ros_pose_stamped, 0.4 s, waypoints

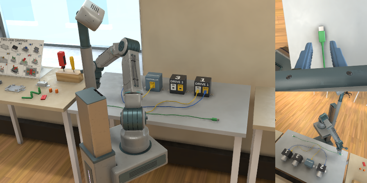R 88 594 920, -21 26 -94, 78 63 -1, 33. Base. Camera -622 -1200 1917, 45 76 -46, 84 -54 -5
pose: {position: {x: 0.0884, y: 0.5940, z: 0.9201}, orientation: {x: -0.427, y: -0.888, z: -0.071, w: 0.155}}
gripper: {position: 0.0328}
base: {forward: 0.0000, left: 0.0000, turn_left: 0.000}

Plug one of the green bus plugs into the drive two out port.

pose: {position: {x: 0.0807, y: 0.6070, z: 0.8655}, orientation: {x: -0.428, y: -0.888, z: -0.071, w: 0.155}}
